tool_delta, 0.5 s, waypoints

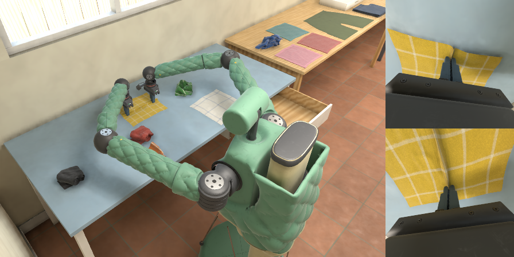R -275 1218 1672, 0 100 0, -67 0 74, 2. L -424 1218 1538, 0 100 0, -67 0 74, 2. Base. Camera 2031, -1 66 75, 100 1 0

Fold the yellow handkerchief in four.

R499499457500500500498 L500500457500500500498 B500500500
